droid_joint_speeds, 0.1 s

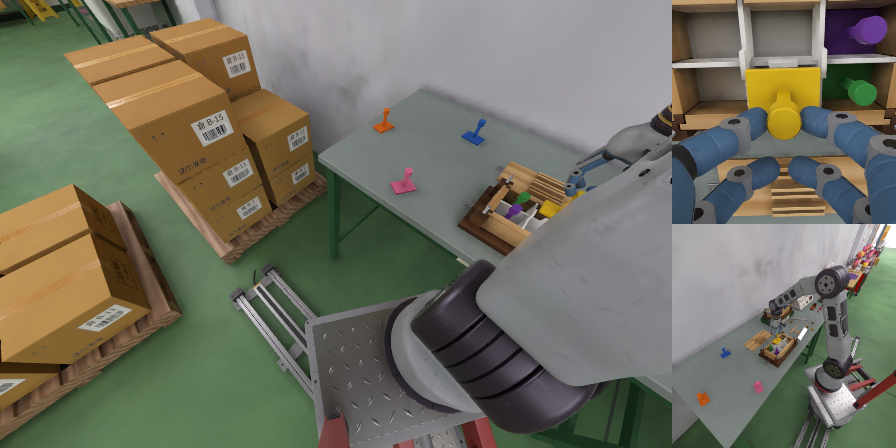R joints 64 19 114 1 47 -99, 504 -429 152, 1 1 -100, 83 56 1, 18, tips 19 -16 147, 18 17 147, -18 10 144, -18 -11 144. Torso joints 381. Base. Camera 292 175 519, 54 -12 -83, -21 -98 0

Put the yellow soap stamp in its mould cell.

[-0.02, 0.07, 0.03, 0.00, -0.10, 0.02, 0.98, 0.000, 0.000, 0.000, 0.000, 0.000, 0.000, 0.000, 0.000, 0.000, 0.000, 0.000, 0.000, 0.000, 0.000, 0.000, 0.00]
